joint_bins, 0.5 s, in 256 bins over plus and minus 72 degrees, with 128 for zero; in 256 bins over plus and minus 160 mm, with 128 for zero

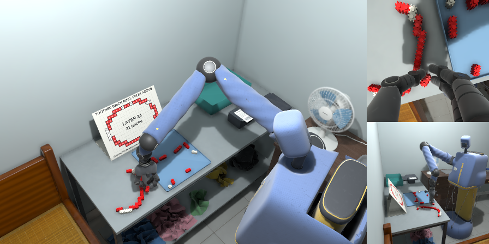R joints 116 0 -125 100 -53 20 -47, 693 149 835, -1 -1 -100, -57 -82 1, 8, tips 0 -17 177, 15 10 178, -15 18 179. Torso joints 596. Base. Camera -61 921 2320, 41 -59 -69, -80 -60 3

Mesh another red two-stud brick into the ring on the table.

121 107 131 95 120 139 101 0 128 128 128 128 128 128 128 128 128 128 128 128 128
